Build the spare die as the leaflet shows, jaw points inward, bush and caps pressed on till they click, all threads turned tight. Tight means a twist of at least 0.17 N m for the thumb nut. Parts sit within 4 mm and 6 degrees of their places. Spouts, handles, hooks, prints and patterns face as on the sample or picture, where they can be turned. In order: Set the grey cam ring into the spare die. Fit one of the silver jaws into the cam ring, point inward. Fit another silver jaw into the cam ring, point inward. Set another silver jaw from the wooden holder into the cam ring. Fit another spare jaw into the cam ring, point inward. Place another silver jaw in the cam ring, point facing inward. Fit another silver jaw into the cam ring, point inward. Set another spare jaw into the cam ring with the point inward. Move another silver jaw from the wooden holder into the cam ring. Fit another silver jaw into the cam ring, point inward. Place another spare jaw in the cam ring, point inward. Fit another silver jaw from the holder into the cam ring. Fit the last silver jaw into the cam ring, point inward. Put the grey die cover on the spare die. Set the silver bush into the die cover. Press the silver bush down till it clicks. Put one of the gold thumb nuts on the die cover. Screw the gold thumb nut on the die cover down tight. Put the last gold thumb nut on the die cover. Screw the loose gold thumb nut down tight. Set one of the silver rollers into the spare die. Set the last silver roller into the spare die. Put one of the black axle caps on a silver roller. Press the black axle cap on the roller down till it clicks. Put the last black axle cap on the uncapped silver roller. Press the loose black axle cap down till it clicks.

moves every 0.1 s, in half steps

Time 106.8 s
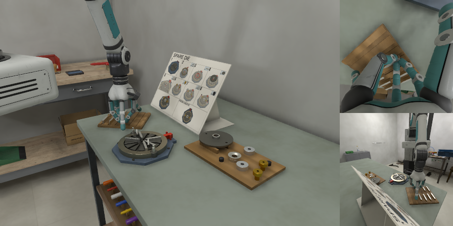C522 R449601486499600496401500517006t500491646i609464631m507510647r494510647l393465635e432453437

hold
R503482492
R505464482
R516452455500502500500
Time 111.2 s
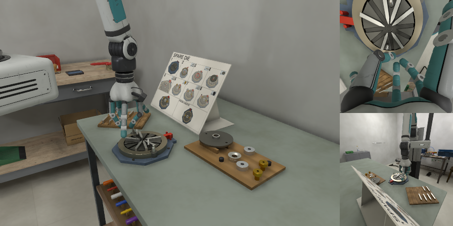C522 R458590452496600498403497522015t500485647i612464629m509513647r491512647l390464632e440433419

R447498600502496498500l497499497
R449498602504496498500l497499497
R451498602504494496500
R451500600l497499497
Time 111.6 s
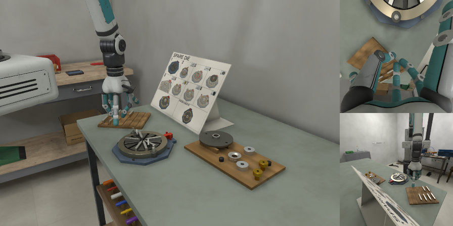C522 R447590475499600499402499519014t500485647i612464629m509512646r491512647l389464631e430438428

R450506598502496498500
R454516590
R469526564
R483530535
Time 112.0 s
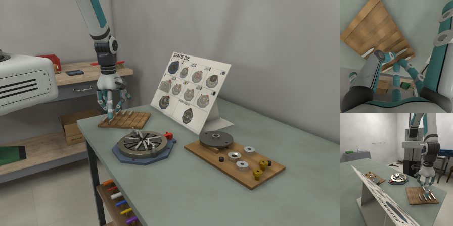C522 R437593494500600499401500517014t500485647i612464630m509512646r491512647l389464631e424448436

R493520511
hold
hold
hold
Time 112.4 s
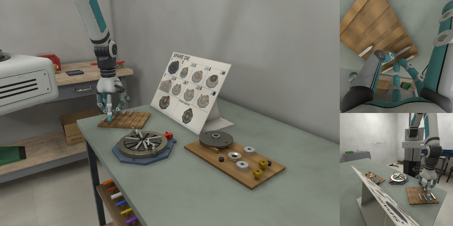C522 R436596496500600500401500517014t500485647i612464630m509512646r491512647l389464631e424450438

R502512498
R502526498
R500526498
R500516498
